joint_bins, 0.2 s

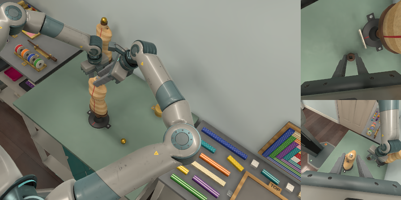R joints 109 30 -95 94 -44 70 -55, 563 1 314, -24 55 -80, 92 39 0, 43. L joints 101 22 -125 79 -72 62 126, 702 164 23, 0 0 -100, 97 -22 0, 30. Torso joints 659. Base. Camera 51 -503 1199, 52 27 -81, 60 -79 13

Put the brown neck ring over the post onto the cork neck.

131 137 125 125 128 142 116 85 139 129 134 136 132 139 110 54 129 128 128 128
